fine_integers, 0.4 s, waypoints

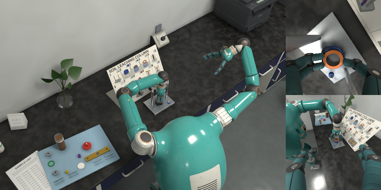R 417 -379 1145, 9 83 -55, 100 -8 4, 126, tips 0 -75 146, 12 74 147, -12 74 147. L 485 -70 864, 2 2 -100, 89 -45 1, 40, tips 0 30 130, 12 -28 130, -12 -27 130. Base. Camera -676 599 2467, 59 -28 -76, -40 -92 2
41652,-37928,114539,-16940,-15885,-9542,12610,0,-7491,14558,1151,7364,14674,-1152,7363,14674,48494,-7012,86375,-26639,-16475,-486,4028,0,2968,12978,1152,-2812,13025,-1152,-2728,13007,0,0,0

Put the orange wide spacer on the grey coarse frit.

41656,-37929,114538,-16939,-15884,-9542,12610,0,-7487,14559,1151,7360,14675,-1152,7360,14675,48512,-7020,86370,-26640,-16473,-501,4527,0,3284,12978,1152,-3110,13026,-1152,-3026,12999,-19,-7,2
